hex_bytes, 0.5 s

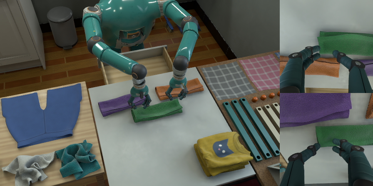R 25 1129 788, 4 99 -11, 96 0 29, 31, tips 0 -25 146, 12 24 147, -12 24 147. L 219 1129 848, 3 99 -11, -96 -1 -28, 32, tips 0 25 145, 12 -24 147, -12 -24 147. Base. Camera 1993, 2 79 61, 100 -2 0

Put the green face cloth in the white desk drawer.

800800800800800800BF4800800800800800800800800800800800800800800800BEE800800800800800800800800800891800800
